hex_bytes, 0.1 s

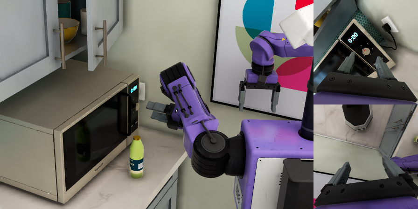R 348 747 1511, 0 100 0, -100 0 0, 94. L 12 874 1712, -90 0 45, 26 82 51, 62. Camera 1875, 1 44 90, 100 -3 0

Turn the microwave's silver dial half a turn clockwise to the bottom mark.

80080080080080080000080380881280F8087E2583
